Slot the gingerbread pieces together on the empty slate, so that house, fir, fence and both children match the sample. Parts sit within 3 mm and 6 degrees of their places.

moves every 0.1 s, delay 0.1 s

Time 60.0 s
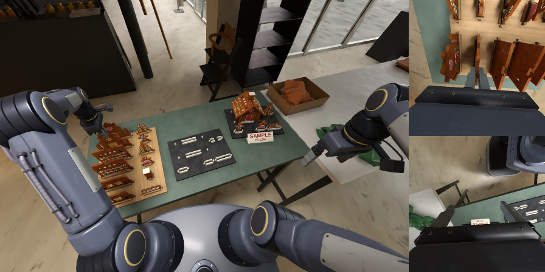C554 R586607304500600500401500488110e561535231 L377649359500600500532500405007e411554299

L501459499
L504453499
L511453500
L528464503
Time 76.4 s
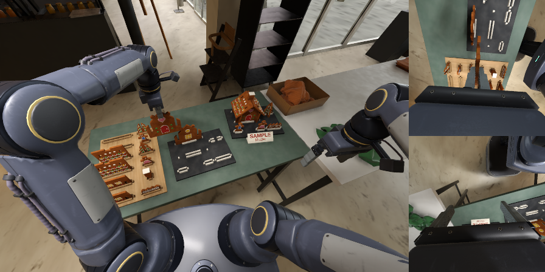C554 R586607304500600500401500488110e561535231 L454613358500600500532500405007e439536283

L554501487
L551509487
L540525489
L528538492
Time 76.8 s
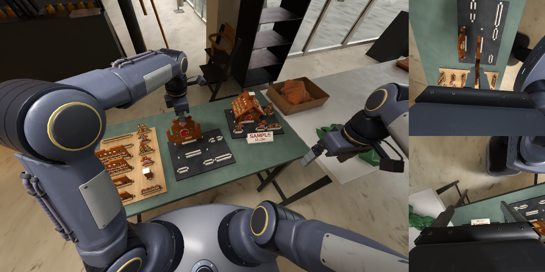C554 R586607304500600500401500488110e561535231 L475615353500600500532500405007e447536282

L513548496
L504551498
L499545499
L499536499
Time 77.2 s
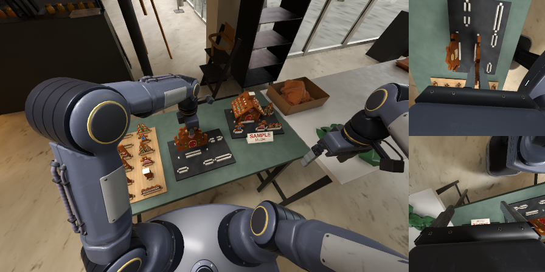C554 R586607304500600500401500488110e561535231 L481635352500600500532500405007e453539287

L499523499
L499513499
L499506498
hold
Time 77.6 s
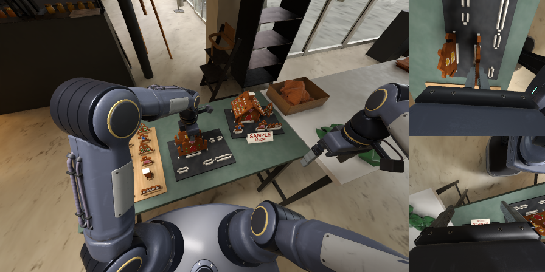C554 R586607304500600500401500488110e561535231 L481645352500600500532500405007e456542292

L499499499
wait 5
L498499499
hold
hold
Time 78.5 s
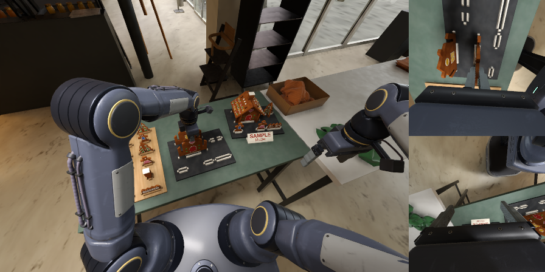C554 R586607304500600500401500488110e561535231 L480645352500600500532500405007e456542292

hold
L499503498
L499506498
L499510499
L499511499
